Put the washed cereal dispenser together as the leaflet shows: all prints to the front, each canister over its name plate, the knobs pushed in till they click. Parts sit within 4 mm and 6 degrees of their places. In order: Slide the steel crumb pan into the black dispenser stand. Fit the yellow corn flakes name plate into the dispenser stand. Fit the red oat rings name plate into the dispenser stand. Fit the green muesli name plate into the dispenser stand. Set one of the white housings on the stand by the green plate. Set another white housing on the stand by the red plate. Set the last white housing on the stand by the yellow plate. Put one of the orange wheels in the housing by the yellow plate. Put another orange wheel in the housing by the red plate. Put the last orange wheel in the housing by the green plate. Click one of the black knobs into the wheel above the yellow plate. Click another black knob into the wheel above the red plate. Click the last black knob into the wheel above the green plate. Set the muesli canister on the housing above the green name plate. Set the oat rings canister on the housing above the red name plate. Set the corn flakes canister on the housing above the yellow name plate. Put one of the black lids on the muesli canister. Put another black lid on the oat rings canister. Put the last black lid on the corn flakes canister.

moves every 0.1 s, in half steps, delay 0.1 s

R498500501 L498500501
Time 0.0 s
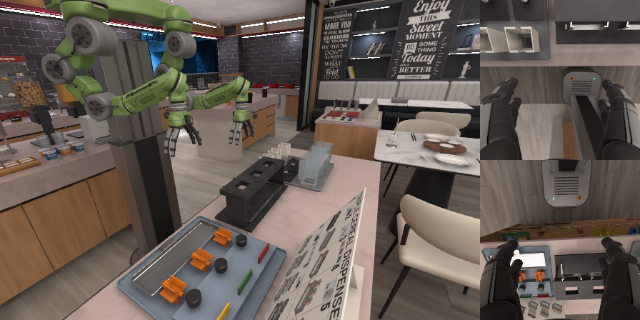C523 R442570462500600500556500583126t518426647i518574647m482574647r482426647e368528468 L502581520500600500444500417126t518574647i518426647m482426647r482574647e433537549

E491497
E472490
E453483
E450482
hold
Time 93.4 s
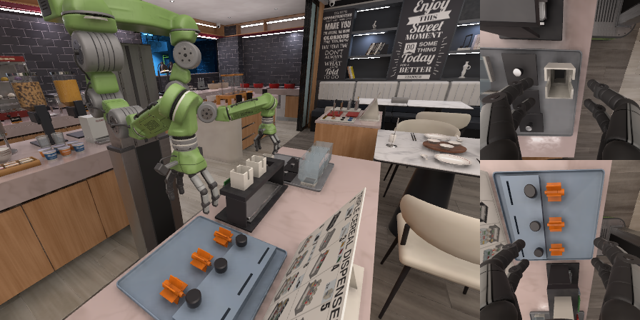C523 R466579379500600500416500554107t519438646i518561647m482561647r482438647e409536428 L536603531499600500416500554084t518550646i518451647m482450647r482550647e459548529

hold
L499502498t500499500
L499522498t500493500i500505500m500506500r500494500
L497540499t500488500i500511500m500511500r500489500
L496550498t500489500i500511500m500512500r500488500
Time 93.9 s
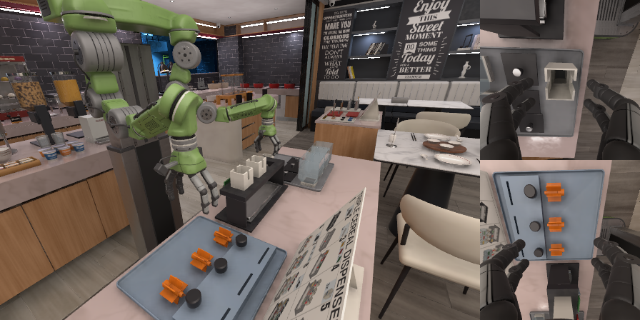C523 R466579379500600500416500554107t519438646i518561647m482561647r482438647e409536428 L535606530500600500416500554078t518546646i518453647m482453647r482547647e459550529

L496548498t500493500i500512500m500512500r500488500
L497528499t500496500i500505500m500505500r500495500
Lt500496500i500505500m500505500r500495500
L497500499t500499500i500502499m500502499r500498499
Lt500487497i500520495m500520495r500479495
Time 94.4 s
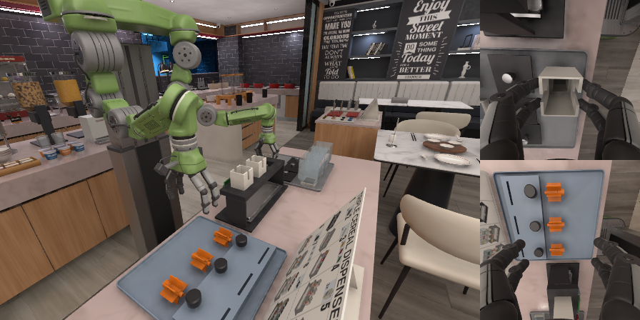C523 R466579379500600500416500554107t519438646i518561647m482561647r482438647e409536428 L535614530500600500416500554058t518537647i518463647m482463647r482537647e458552529

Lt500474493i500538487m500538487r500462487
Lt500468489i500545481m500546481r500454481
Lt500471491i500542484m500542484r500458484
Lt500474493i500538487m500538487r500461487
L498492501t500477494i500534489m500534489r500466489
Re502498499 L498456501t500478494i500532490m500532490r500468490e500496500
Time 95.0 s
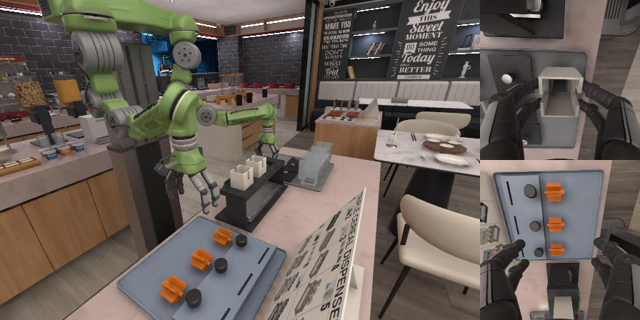C523 R466579379500600500416500554107t519438646i518561647m482561647r482438647e409536428 L535614530500600500416500554054t518535646i518466646m482466646r482535646e458552529

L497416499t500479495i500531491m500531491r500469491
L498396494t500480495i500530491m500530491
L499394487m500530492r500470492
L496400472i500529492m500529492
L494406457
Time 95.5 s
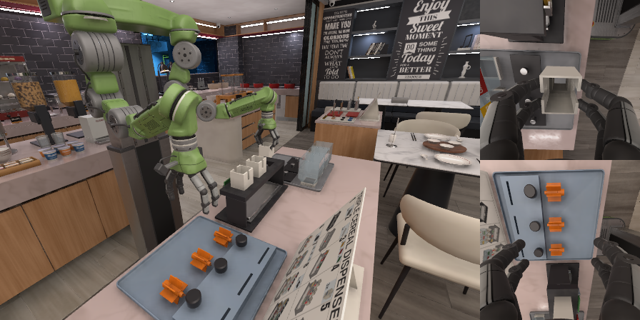C523 R466579379500600500416500554107t519438646i518561647m482561647r482438647e409535428 L535592528501600500416500554054t518535646i518466646m482465646r482535646e459546529

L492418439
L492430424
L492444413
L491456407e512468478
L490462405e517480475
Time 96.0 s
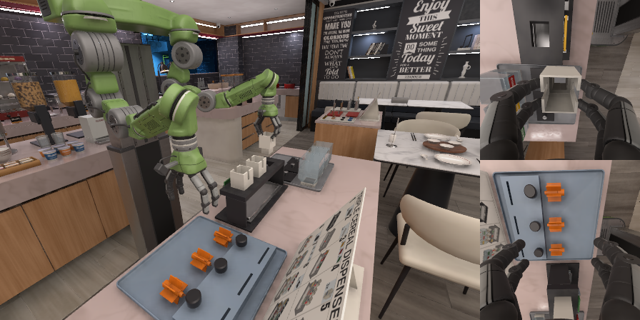C523 R466579379500600500416500554107t519438646i518561647m482561647r482438647e409535428 L533573506500600501416500554054t518535646i518465646m482465646r482535646e461532524

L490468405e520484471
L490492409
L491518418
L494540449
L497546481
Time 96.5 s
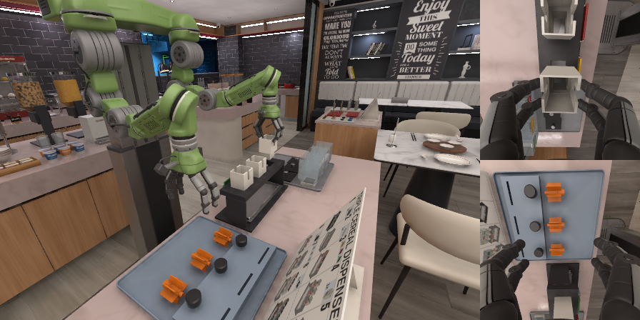C523 R466579379500600500416500554107t519438646i518561647m482561647r482438647e409535428 L531574484500600501416499554054t518535646i518465646m482465646r482535646e465532517

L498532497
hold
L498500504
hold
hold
